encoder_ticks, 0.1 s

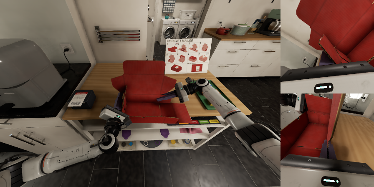R joints 47 30 -37 56 107 -80 -86, 566 -122 903, 2 88 -47, 100 -2 1, 2. L joints 27 35 -73 119 -53 -74 42, 527 115 979, 100 0 -1, -1 -71 -71, 0. Torso joints 391. Base. Head 0 45. Camera 151 0 1363, 71 0 -70, 0 -100 0
2586,2386,1627,2688,3267,1132,1068,2,2358,2443,1223,3402,1449,1203,2524,0,391,0,0,2048,2048,2557

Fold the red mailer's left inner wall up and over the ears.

2586,2386,1624,2688,3269,1130,1066,0,2364,2372,1219,3371,1442,1183,2489,0,391,0,0,2048,2046,2557
